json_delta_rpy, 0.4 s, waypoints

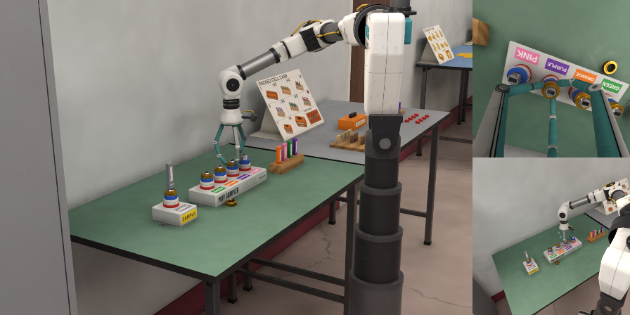R 496 -398 95, 0 0 -100, 59 81 0, 33, tips 0 -23 199, 21 7 198, -18 15 199. Base. Camera 182 1844 795, 13 -95 -29, -99 -13 -2

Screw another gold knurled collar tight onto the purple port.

{"arm": {"position": {"x": -0.1, "y": -0.1, "z": -0.5}, "rotation": {"roll": 0.0, "pitch": 0.0, "yaw": -0.8}, "grip": 0.21, "thumb": {"thumb_x": 0.0, "thumb_y": -1.4, "thumb_z": 0.1}, "index": {"index_x": 2.2, "index_y": 1.2, "index_z": 0.3}, "middle": {"middle_x": -1.3, "middle_y": 0.4, "middle_z": 0.1}}}
